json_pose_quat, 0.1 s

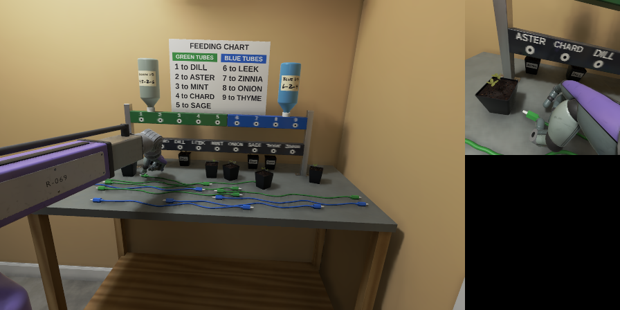R 736 225 24, -7 44 -90, 99 15 -1, 9, tips 17 28 104, 17 68 106, 6 36 86, -8 31 78, -18 32 70. Base. Camera -4 -509 402, 87 40 -28, 42 -91 3
{"arm": {"position": [0.736, 0.225, 0.024], "rotation": [0.175, -0.635, -0.739, -0.145], "gripper": 0.009, "thumb": [0.017, 0.028, 0.104], "index": [0.017, 0.068, 0.106], "middle": [0.006, 0.036, 0.086], "ring": [-0.008, 0.031, 0.078], "little": [-0.018, 0.032, 0.070]}, "base": [0.000, 0.000, 0.000]}

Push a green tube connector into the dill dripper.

{"arm": {"position": [0.734, 0.236, 0.005], "rotation": [0.172, -0.640, -0.734, -0.148], "index": [0.018, 0.067, 0.105]}}
